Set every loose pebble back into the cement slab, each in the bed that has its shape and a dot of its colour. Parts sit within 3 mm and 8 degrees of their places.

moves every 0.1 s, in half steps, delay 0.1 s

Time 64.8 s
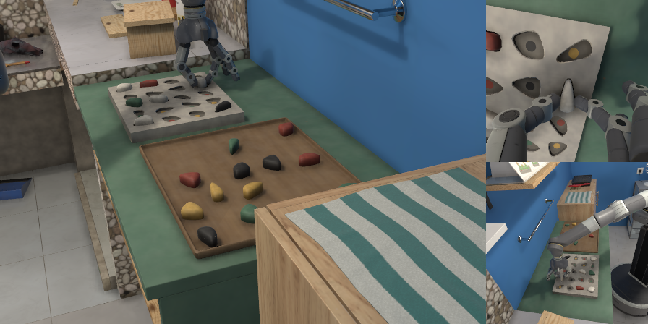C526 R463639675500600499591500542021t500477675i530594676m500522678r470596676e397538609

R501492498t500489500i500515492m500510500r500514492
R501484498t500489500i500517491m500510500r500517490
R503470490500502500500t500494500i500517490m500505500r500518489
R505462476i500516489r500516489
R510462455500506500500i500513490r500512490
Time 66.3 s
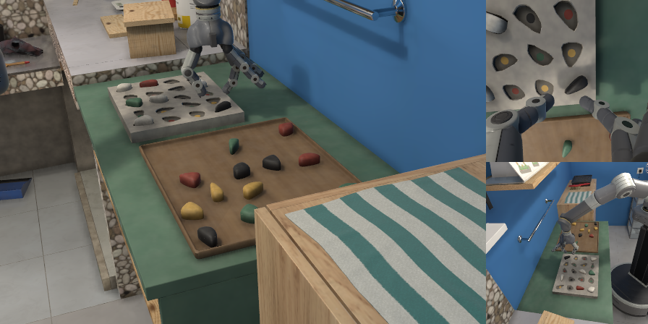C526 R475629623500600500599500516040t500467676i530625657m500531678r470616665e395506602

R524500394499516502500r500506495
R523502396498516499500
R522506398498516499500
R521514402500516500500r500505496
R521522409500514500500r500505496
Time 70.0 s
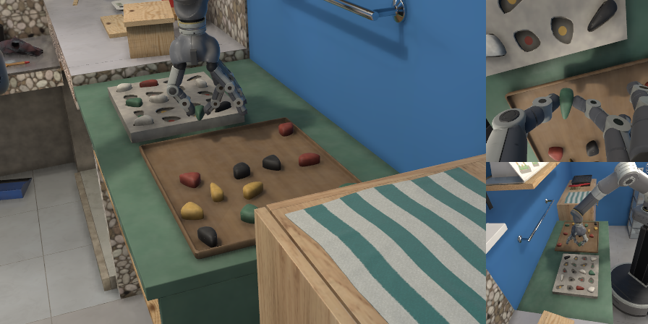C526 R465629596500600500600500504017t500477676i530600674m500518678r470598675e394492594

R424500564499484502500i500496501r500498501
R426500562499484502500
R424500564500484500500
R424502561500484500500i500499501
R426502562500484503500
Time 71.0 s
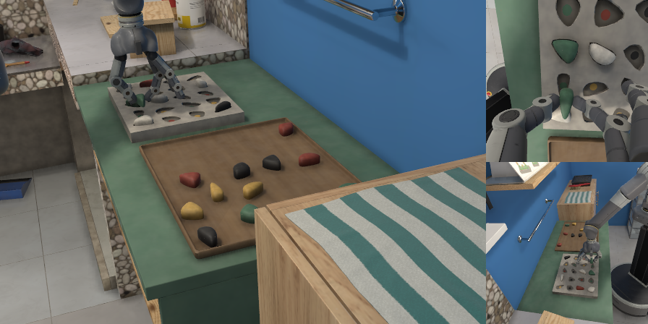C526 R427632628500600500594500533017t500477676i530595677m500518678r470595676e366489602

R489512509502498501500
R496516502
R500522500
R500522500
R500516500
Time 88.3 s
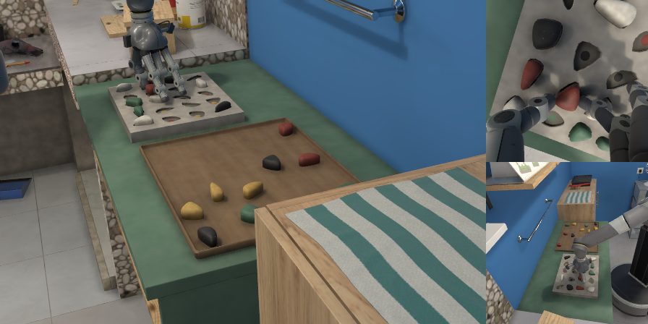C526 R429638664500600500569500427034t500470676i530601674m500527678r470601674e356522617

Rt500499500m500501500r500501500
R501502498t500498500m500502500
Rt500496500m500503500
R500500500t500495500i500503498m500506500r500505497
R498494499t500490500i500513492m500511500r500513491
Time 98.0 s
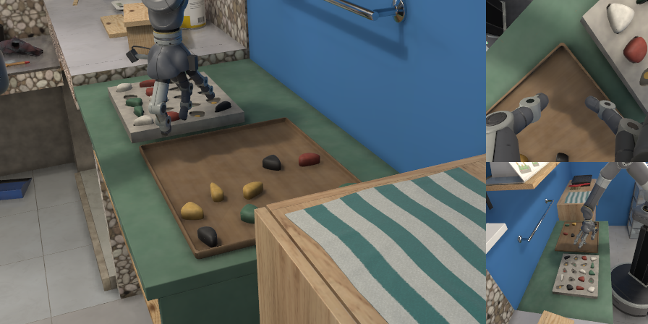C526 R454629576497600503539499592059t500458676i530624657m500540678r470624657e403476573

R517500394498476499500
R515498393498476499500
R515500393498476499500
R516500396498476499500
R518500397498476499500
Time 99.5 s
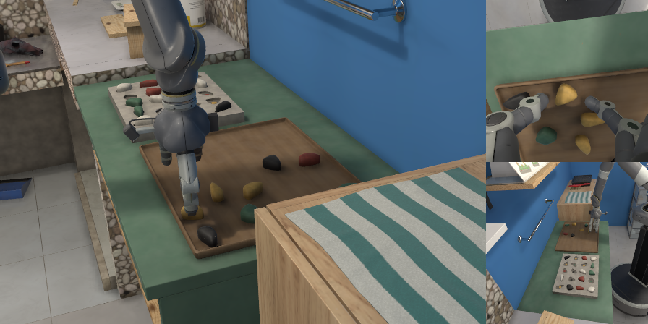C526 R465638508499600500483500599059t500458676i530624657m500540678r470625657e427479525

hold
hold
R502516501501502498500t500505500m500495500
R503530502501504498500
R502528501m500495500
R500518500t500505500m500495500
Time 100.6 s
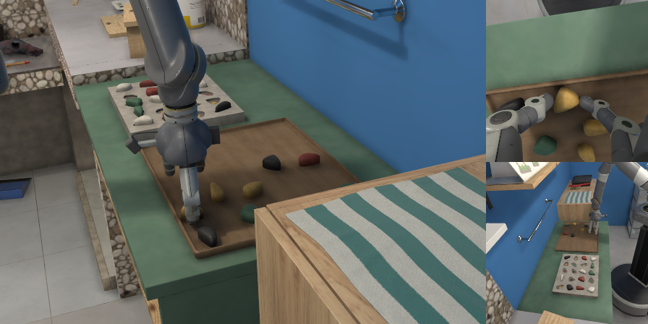C526 R465644508500600501485500599040t500467676i530624657m500530678r470625657e431483523

Rt500501500m500498499
Rt500503499i500497502m500494498r500497503
R500496500t500506498i500493506m500489496r500494505
R500486500t500507498i500492506m500488497r500493506
R499472502t500508498i500492506m500488497r500492506
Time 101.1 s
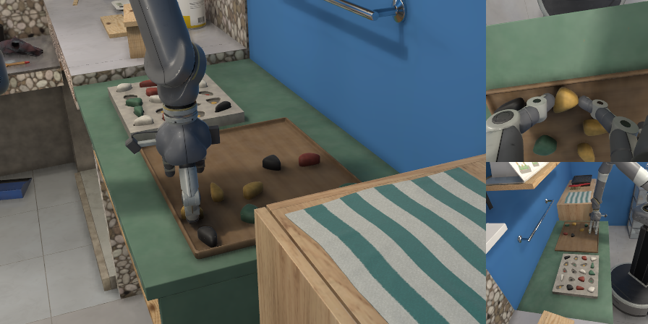C526 R465644508500600501485499599036t500469676i530621659m500528678r470622659e431483523

R499456512i500492506r500492506
R501446526500502500500i500492505r500492506
R503448547500508500500i500492505r500492505
R504458570499512502500i500492505r500492505
R507474589499518502500i500492505r500492505e474488580
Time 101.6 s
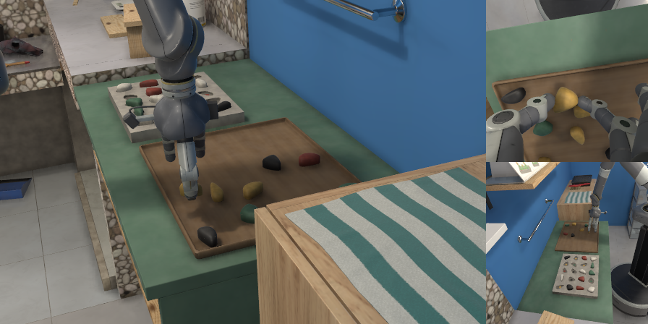C526 R465632514501600501488499599035t500469676i530609668m500527678r470610668e423475529

R509486605500522500500i500492504r500492505e480500586
R507494611500522500500i500491504r500492504
R505498610500520500500
R505500610500520500500i500496502r500495502
R508500609500522500500
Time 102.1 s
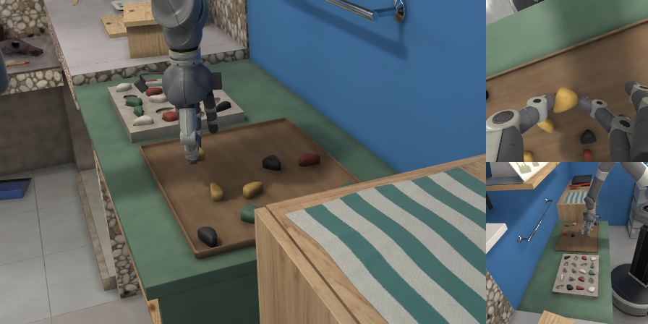C526 R467628541500600500507500600035t500469676i530597675m500527678r470598675e417474550

R507500611500522500500
R507500611500522500500
R507500611500522500500
R508500609501522498500e471528568
R508500609503520500500e471530565
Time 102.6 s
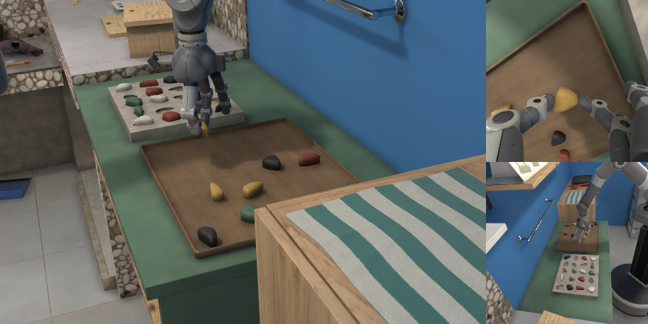C526 R469628572500600500528500596035t500469676i530595676m500527678r470596676e410480570

R507500611502520501500e473532562
R507500611500522500500
R507500611501522498500
R506498608501522498500
R506498608500522500500
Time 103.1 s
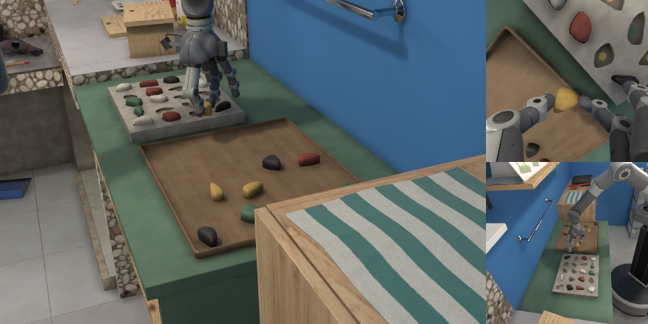C526 R471629602500600500548500588035t500469676i530595676m500527678r470596676e402489587

R508502609500522500500
R508504609501520498500
R507508603501520498500
R505510592503520500500
R504516574503516500500e496554526
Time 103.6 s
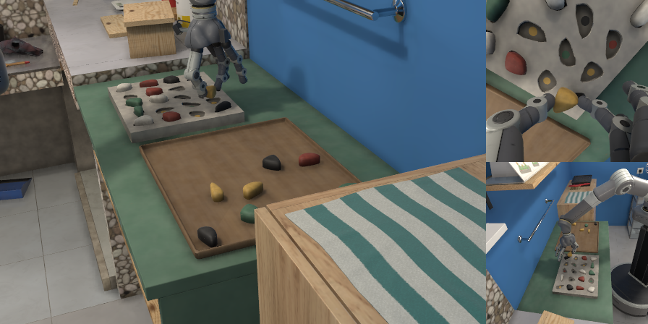C526 R472629632500600499565500576035t500469676i530595676m500527678r470596676e398504600

R503516554501510498500
R502514531501506498500
R503510517503504500500
R504516505
R502524501
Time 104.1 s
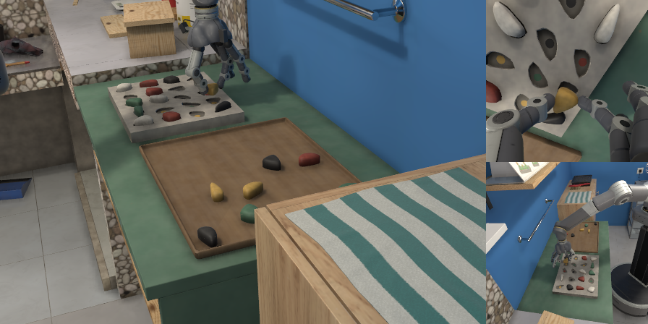C526 R473633645500600500572500569035t500469676i530595676m500527678r470596676e398515604

R500522500
R500514500
hold
R498502499
hold
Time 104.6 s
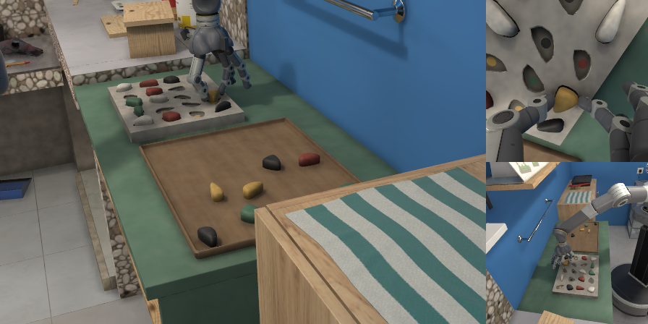C526 R473638645500600500573500569035t500469676i530595676m500527678r470596676e399517605

hold
R501504498t500506499m500492498
R504510498497502500500t500502499m500497499
Rt500499500m500501500
R502502501500500500500t500498500m500502500
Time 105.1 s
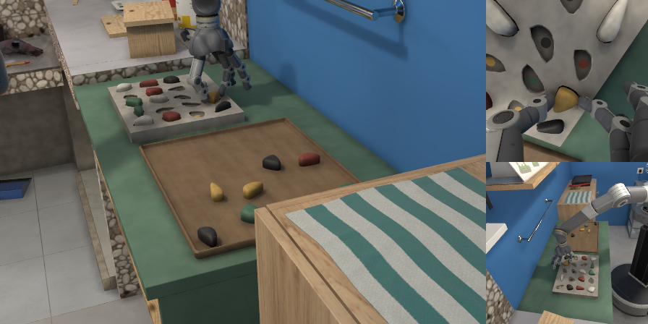C526 R473639645500600500573500568035t500469676i530595676m500527678r470596676e399519605

Rt500497500m500503500
R498500499t500496500m500505500
R500492500t500490500i500514493m500511500r500514493
R500482500t500489500i500520489m500512500r500520489
R503470490t500494500m500507500r500519488
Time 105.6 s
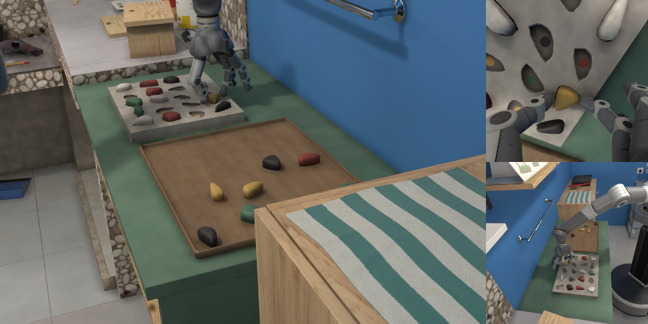C526 R474639645500600500573500568046t500464676i530598675m500533678r470599674e399518605

R506462477500498500500t500499500i500515489m500501500r500514490
R516464457500496500500i500511491r500510492
R523470438500492500500i500509493r500507494
R528480419499490502500i500505496r500503497
R533488406499488502500r500503497
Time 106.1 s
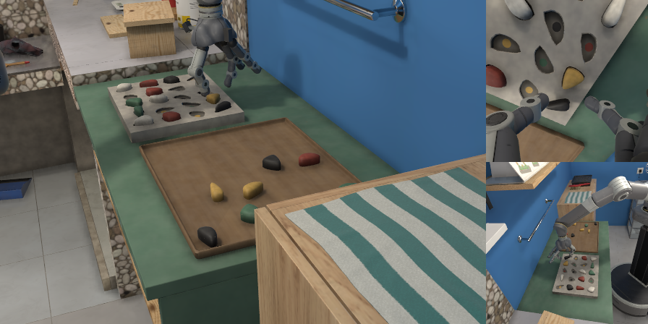C526 R477630636501600500570499571057t500459676i530622659m500539678r470622660e400509601

R537496401500488500500r500505496e529472467
R534500401500488500500
R534500401499488502500r500503497
R534500401499488502500
R535500400500486500500
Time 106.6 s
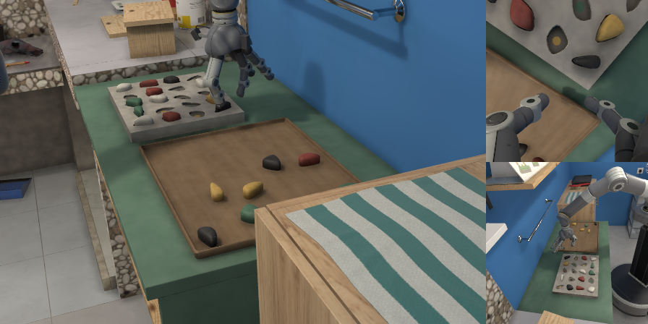C526 R486629610500600500562500579057t500459676i530624657m500539678r470625657e409501591

R535500400498486499500
R534498401498488499500
R536500402500488500500
R536504402500488500500e537498455
R536506402500488500500e536504457
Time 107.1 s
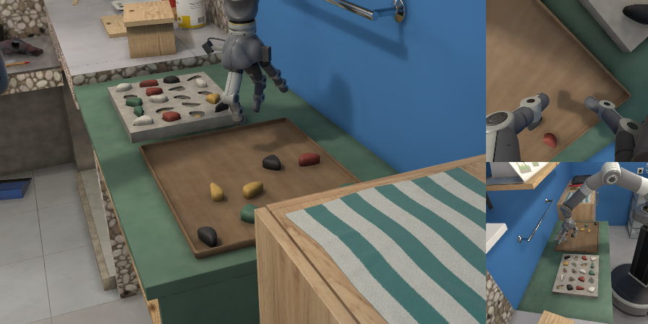C526 R496629583500600500551500586057t500459676i530624657m500539678r470625657e419497577

R532514407500488500500
R529522415500490500500
R523530433498492499500
R517532453498494499500
R510528473500496500500
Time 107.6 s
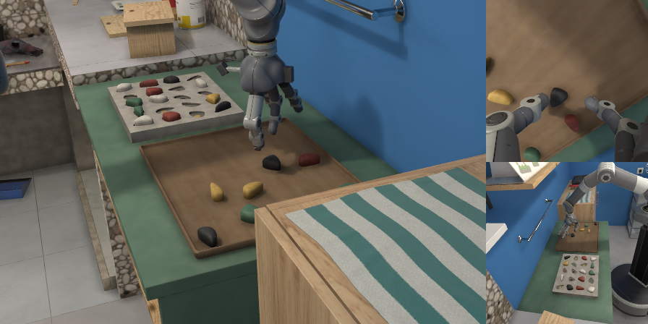C526 R505634559500600500542500591057t500459676i530624657m500539678r470625657e430500565

R504520484500498500500
hold
R500502500
hold
hold
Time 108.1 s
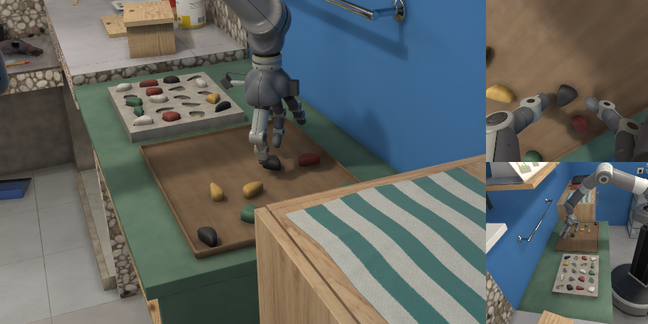C526 R506638555500600500540500592057t500459676i530624657m500539678r470625657e433503563

R500516500500502500500t500504500m500496500
R499532502t500505500m500495500
R497532500500502500500
R500518500t500505500m500495500
R500508500t500505500m500495500
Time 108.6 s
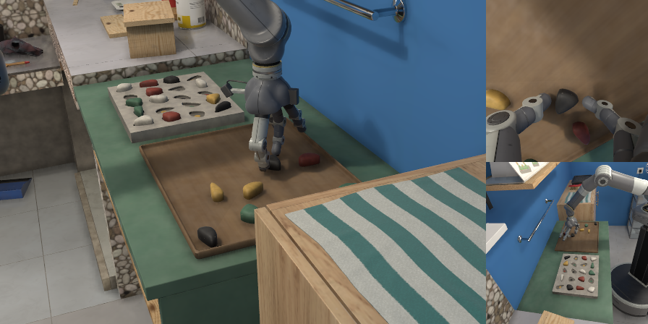C526 R506643555500600500541500591049t500463676i530624657m500535678r470625657e434506563

Rt500505500
R500500500t500505500m500496500
Rt500505500m500496500
Rt500505500m500496500
Rt500501500m500499500
R500498500t500502499i500498501m500495498r500498502
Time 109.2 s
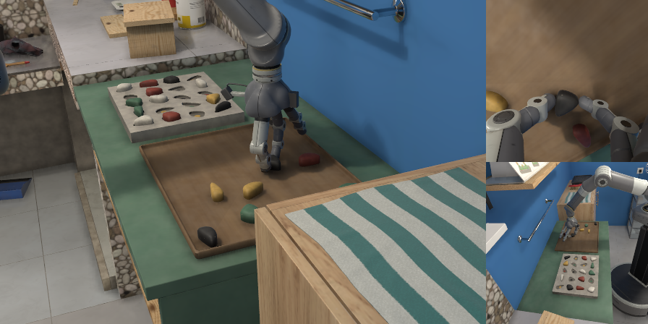C526 R506644555500600500541500591036t500470676i530624657m500529678r470625657e435507563

R500494500t500505498i500493506m500490497r500493506
R500486500t500507498i500492506m500488497r500493506
R499474502i500492506r500492506
R493456510500502500500t500508498i500492506r500492506
R487444525500508500500i500492505r500492506
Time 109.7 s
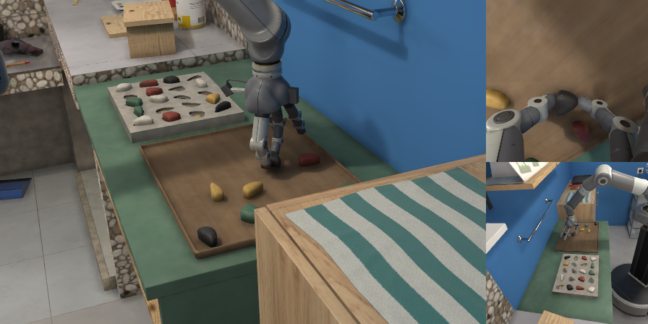C526 R506641555500600500541500591033t500470676i530616663m500527678r470618663e434505563

R475448551500518500500i500492505r500492505
R465458573500530500500i500492505m500489497r500492505
R455472593500544500500i500492505r500492505e444488571
R447486607499554502500i500492504r500492505
R443494617499556502500i500492504r500492504
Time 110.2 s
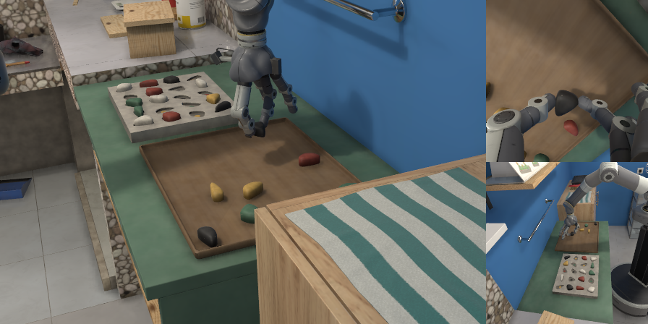C526 R498629570501600500561499579033t500471676i530604671m500527678r470606671e422496574

R444498615500556500500i500493504
R444500612500558500500
R444500612500558500500r500496501
R444500615500556500500e432528564
R444500615502556501500e431534561
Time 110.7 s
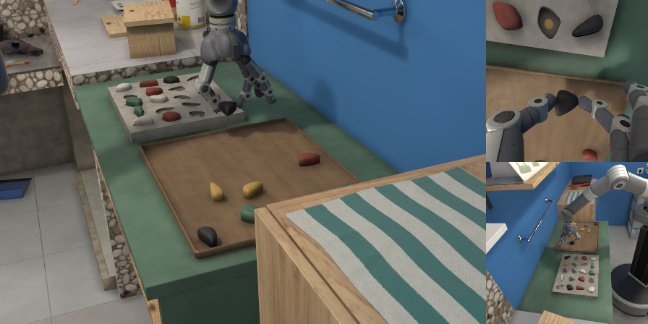C526 R483628602501600500594500535033t500471676i530595676m500527678r470597675e404500593

R443500614502556501500
R444500612500556500500
R445500614500556500500
R445502614500556500500
R445502614500558500500
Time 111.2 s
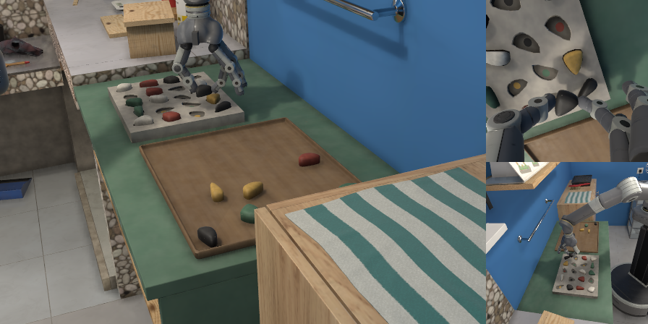C526 R467628633500600499598500482033t500471676i530595676m500527678r470594676e385510608

R444504612503558500500
R447508607503554500500
R453512597500550500500e470560521
R464514578500542500500
R472516556503530500500
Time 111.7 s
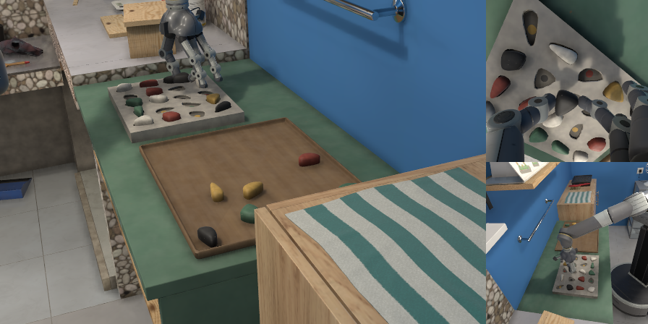C526 R452630663500600499575499434033t500471676i530595676m500527678r470594676e374525616

R485514531503518500500
R493512517502510501500
R498516506
R500522500
R501522498
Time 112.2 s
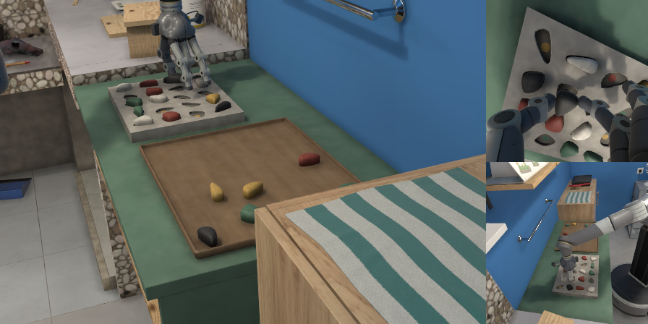C526 R448634672500600499563500423033t500471676i530595676m500527678r470594676e373532617

R500516500
hold
R500500500501500498500
hold
hold
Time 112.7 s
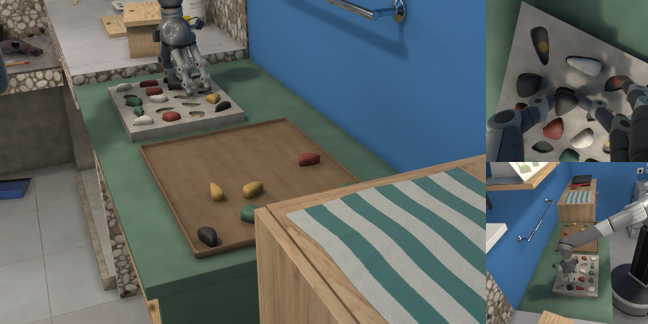C526 R448638672500600500563500423033t500471676i530595676m500527678r470594676e374534617

R500504500500498500500t500505499m500492498
R501508498t500502499m500497499
R501506498t500499500m500501500
Rt500498500m500502500
Rt500497500m500503500
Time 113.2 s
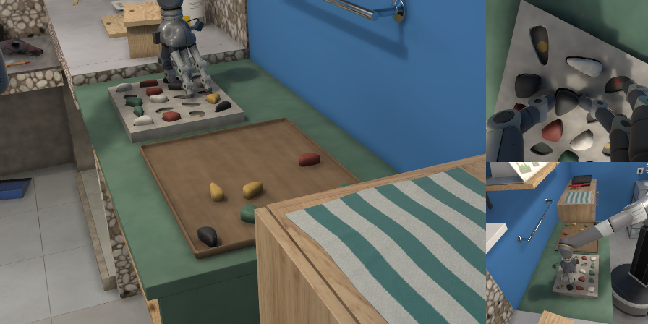C526 R448639672500600500564500423035t500470676i530595676m500528678r470594676e374534617

Rt500495500m500504500
R500492500t500487500i500514492m500511500r500513493
R500482497t500486500i500520488r500517491
R499470487t500492500i500520487r500522487
R501462471500504500500t500498500i500515490
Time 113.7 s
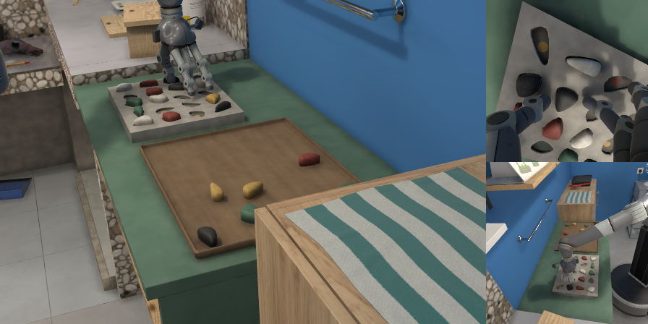C526 R448637672500600500564500423055t500460676i530606671m500538678r470604671e373533617

R504464446500510500500i500510493r500510493
R504470422500516500500i500507494r500508494e471454496
R506480399499524502500i500504496r500506495e472458495
R507490384499528502500
R508496375499530502500r500502498
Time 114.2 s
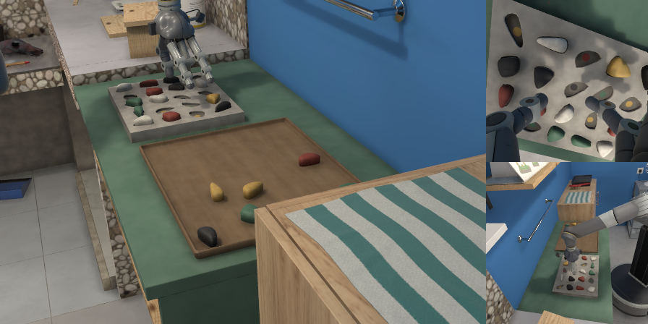C526 R449629655500600501554500416060t500457676i530623659m500540678r470623659e367521616

R507500374497532500500
R507500374497532500500
R508500375497530500500e503478492
R508500375498530499500e509486494
R508500375497532500500e517486493
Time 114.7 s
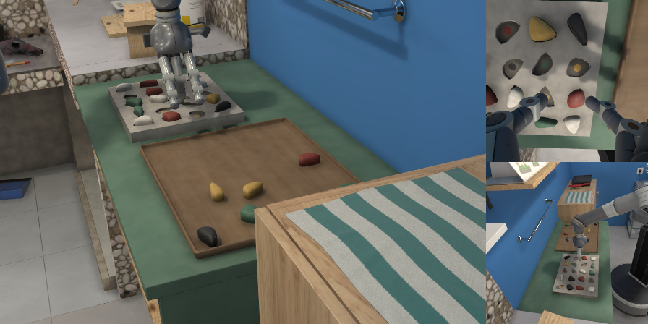C526 R451628620500600501527501404060t500457676i530624657m500540678r470624657e365511613

R508500375499532502500e529488491
R508500375499530502500
R507500374497530500500
R507498377498530499500
R507500377498530499500
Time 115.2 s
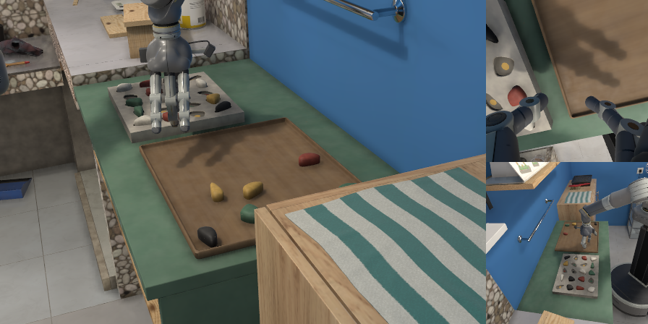C526 R453629586500600501498501400060t500457676i530624657m500540678r470624657e373507610

R507500374499532502500
R507500374499532502500e567504479
R508500375497530500500
R507500377498530499500
R507500377500530500500
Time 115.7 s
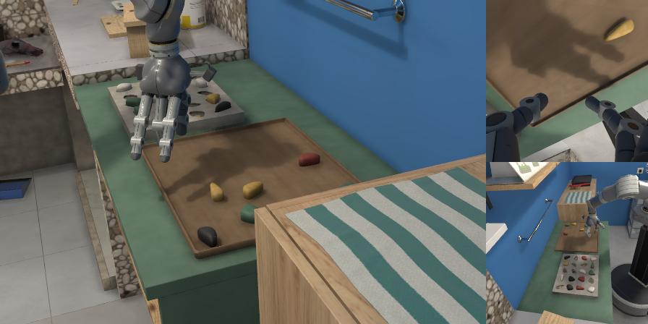C526 R455629552500600500469500405060t500457676i530624657m500540678r470624657e391506604

R507500374500530500500
R508500375497532500500
R507498377497532500500e581520445
R505500376500530500500e583520436
R507502374500530500500
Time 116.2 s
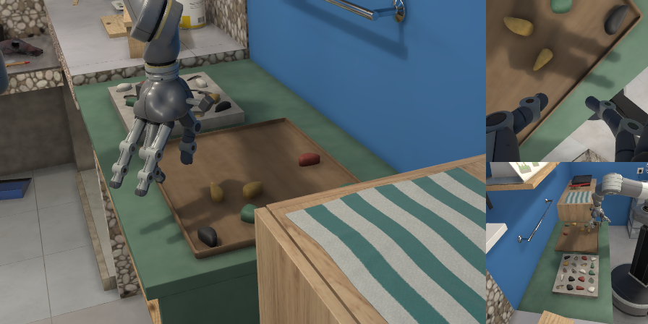C526 R458629518500600500442500418060t500457676i530624657m500540678r470624657e415508590

R508506375498530499500
R507514384498530499500
R504522395498528499500
R504528416498522499500
R504530439498516499500
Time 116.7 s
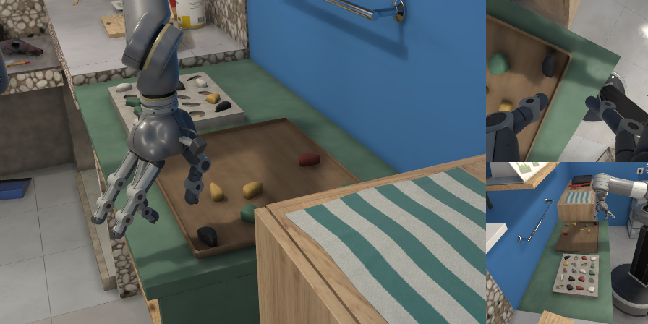C526 R459632485500600501422500438060t500457676i530624657m500540678r470624657e435515568

R501526464498510499500
R500518483497506500500
R500508493
hold
hold
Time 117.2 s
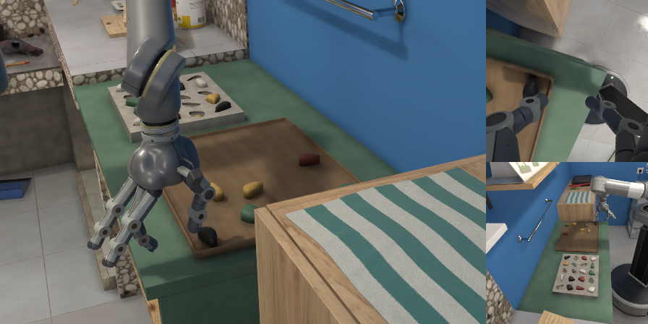C526 R460638475500600500416500445060t500457676i530624657m500540678r470624657e441521560

hold
R500510500501500498500
R500520500
R500520500
R500512500
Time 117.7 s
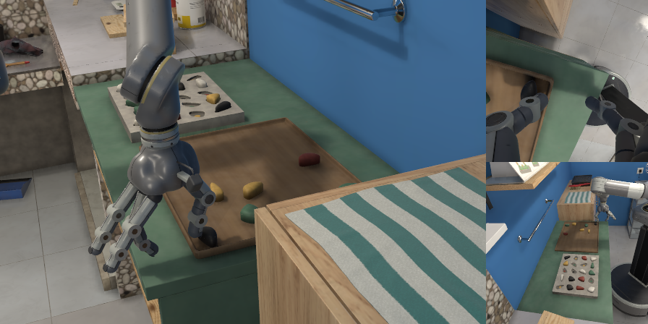C526 R460640475500600500416500445060t500457676i530624657m500540678r470624657e442523560

R503506502
R506502505
R510500507
R513498509
R515498511e496508512
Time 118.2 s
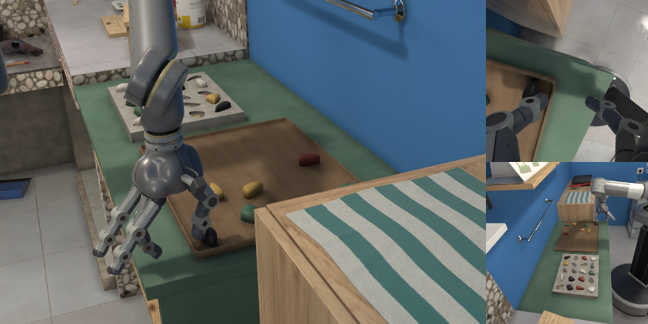C526 R462642476500600500416500445060t500457676i530624657m500540678r470624657e442524560

R513500509
R510502507
R506500505
R502496501
R498490499
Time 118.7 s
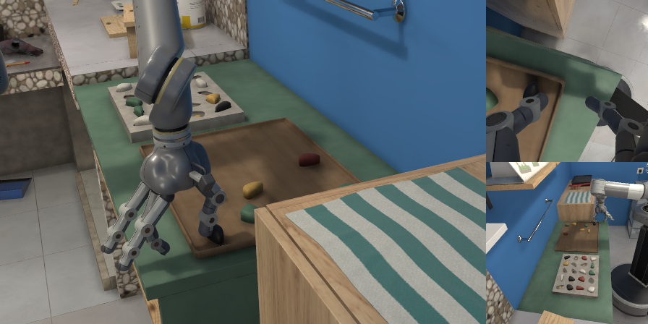C526 R465641478500600500416500445059t500458676i530624657m500540678r470624657e441525562

R495484496
R500482503
R531488525
R561494546
R567498548
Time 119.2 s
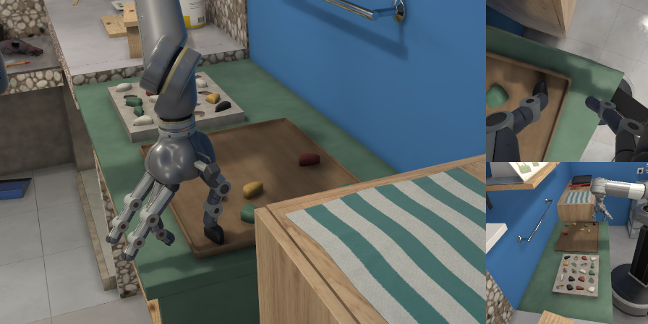C526 R469638482501600500416501445059t500458676i530624657m500540678r470624657e440523564

R554500534
R530500517
hold
hold
hold
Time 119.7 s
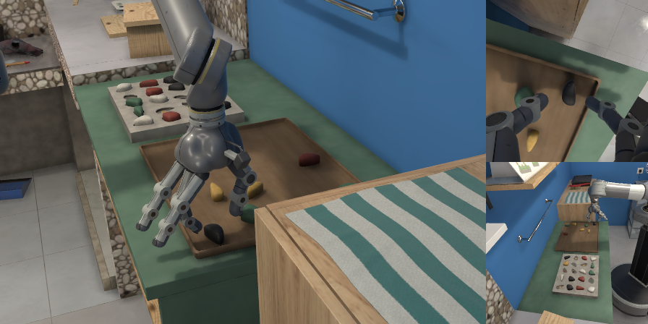C526 R478638488500600500416500445059t500458676i530624657m500540678r470624657e439525567

R498502496t500505500m500495500
R496502495
R495500496m500495500
R497500500500502500500t500505500m500495500
Rt500502500i500499501r500499501
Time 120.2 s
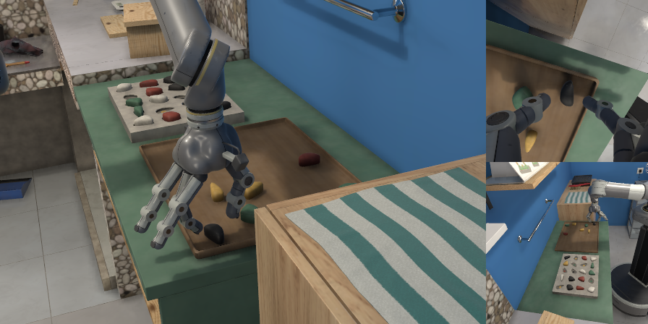C526 R477638487500600500416501445051t500462676i530624657m500536678r470624657e439525567

R500500500t500505499i500496504m500492498r500495504
R501502498t500505500i500501500m500495500r500501500
R498516499499500502500i500501499m500496500
R498530499t500504501m500497501
R500528500t500504500m500496500
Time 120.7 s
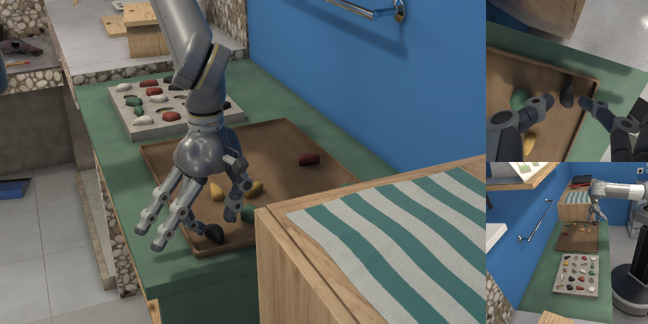C526 R477641487500600500416500446037t500468676i530624657m500528678r470625657e439526567

R502518501t500505500m500496500
R500510500t500505500m500495500
Rt500505500m500496500e499508504
Rt500505500m500496500
Rt500505500m500496500
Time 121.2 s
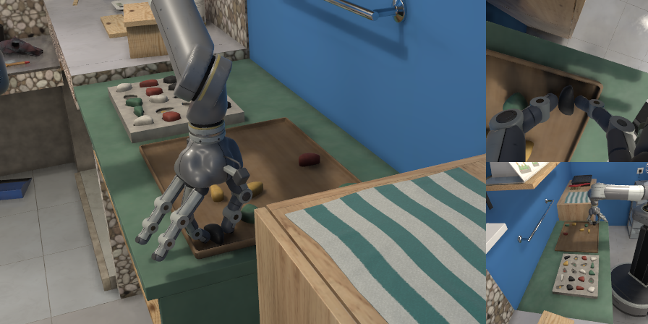C526 R477644487500600500416499446025t500474676i530624657m500522678r470625656e440530567

Rt500501500m500499500
Rt500502499i500499501m500496499r500498502
Rt500505498i500495504m500491497r500494505
Rt500508497i500493506m500488495r500493506
Ri500492506m500489496r500493506
R500498503t500508498i500492506m500489496r500492506
